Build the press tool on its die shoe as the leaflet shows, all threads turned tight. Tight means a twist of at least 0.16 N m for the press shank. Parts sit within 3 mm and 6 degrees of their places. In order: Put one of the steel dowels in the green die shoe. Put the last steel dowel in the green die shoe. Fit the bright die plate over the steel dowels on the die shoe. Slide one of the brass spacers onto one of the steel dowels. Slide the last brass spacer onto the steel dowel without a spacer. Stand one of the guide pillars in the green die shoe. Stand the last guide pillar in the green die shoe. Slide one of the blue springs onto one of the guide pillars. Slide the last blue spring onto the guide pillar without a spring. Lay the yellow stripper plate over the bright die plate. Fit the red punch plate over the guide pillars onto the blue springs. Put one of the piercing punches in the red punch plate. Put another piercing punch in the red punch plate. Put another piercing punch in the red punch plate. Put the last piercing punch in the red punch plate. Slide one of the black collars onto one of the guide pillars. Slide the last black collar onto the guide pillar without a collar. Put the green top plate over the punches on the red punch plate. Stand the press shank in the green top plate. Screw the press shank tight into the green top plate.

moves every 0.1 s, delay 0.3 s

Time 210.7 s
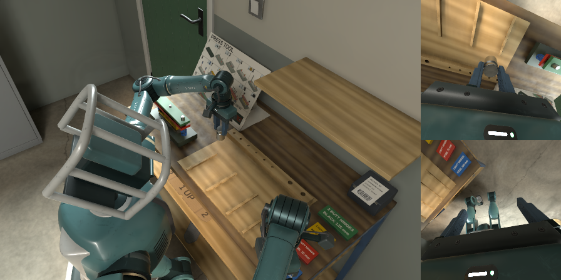C545 R534683331500600500514500401110e501640264 L508715477501600500432501573030e442685498

L467499535500483500500e463498493
L467499536500483501500
L467499537500483501500
L467499536501483500500
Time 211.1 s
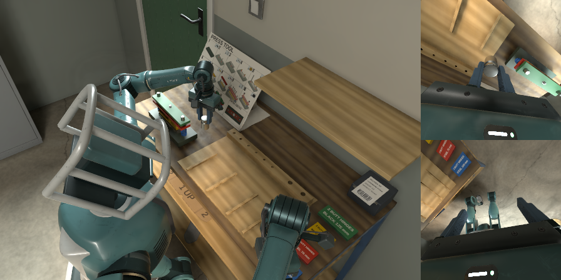C545 R534683331500600500514500401110e501640264 L493715492502600500416501554030e423682497

L467499536501483500500e472491488
L468500536500484500500e478488489
L469501537500484500500e481493490
L470503537501483500500
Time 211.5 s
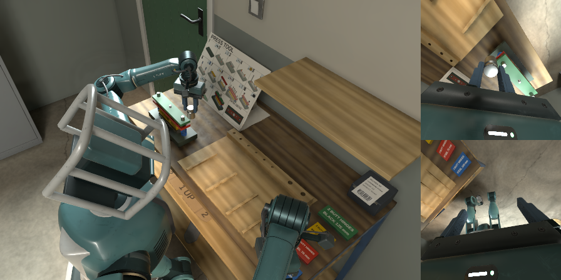C545 R534683331500600500514500401110e501640264 L479715507501600500405501531030e409681492

L470505536501484501500
L473507532500486501500
L477508527500488500500
L484508519501491500500
